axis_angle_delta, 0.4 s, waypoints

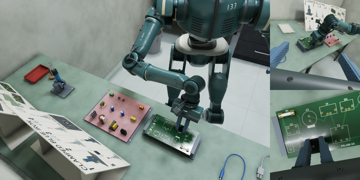R 524 -91 836, 29 -12 -95, -34 -94 1, 18. L 423 218 1039, 37 -90 -24, -91 -40 10, 110. Base. Camera 970 -136 1562, -64 -19 -74, -20 98 -8

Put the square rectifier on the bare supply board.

right position: 0.0 0.0 -0.1; gripper: 3.3
left position: 0.0 0.0 0.0
base: 0.0 0.0 0.0
